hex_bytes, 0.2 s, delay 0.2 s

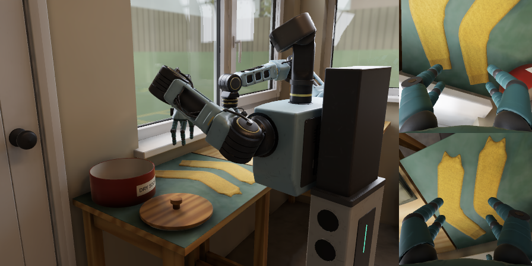R 110 321 1187, 0 100 0, -83 0 -56, 78, tips 19 -46 131, 19 47 131, -19 47 131, -19 -47 131. L -68 325 1244, 1 100 0, -30 1 -96, 78, tips 19 46 131, 19 -48 131, -19 -48 131, -19 48 131. Base. Camera 466, 0 24 97, 100 1 0

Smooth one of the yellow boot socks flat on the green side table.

8657DF8908047F681B6E48008238018007DF8008007DF80080082180080578788D8008008006D38007D9800800820800800820800800815800800800800
